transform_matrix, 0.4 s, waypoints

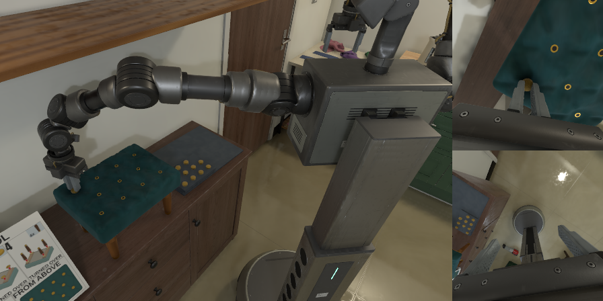R 381 -75 580, 0 0 -100, 0 -100 0, 110. L 61 877 245, 1 1 -100, -40 -92 -2, 13. Base. Camera -652 525 970, 76 -14 -64, -13 -99 6
right matrix: 1.000 -0.001 -0.001 0.381 -0.001 -1.000 0.004 -0.075 -0.001 -0.004 -1.000 0.580; gripper: 0.110
left matrix: 0.916 -0.401 0.008 0.061 -0.401 -0.916 0.015 0.877 0.002 -0.017 -1.000 0.245; gripper: 0.013
base: 0.000 0.000 0.000

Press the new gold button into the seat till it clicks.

right matrix: 1.000 -0.001 0.000 0.381 -0.001 -1.000 0.000 -0.070 0.000 0.000 -1.000 0.581
left matrix: 0.913 -0.408 0.000 0.062 -0.408 -0.913 0.002 0.877 -0.001 -0.002 -1.000 0.260
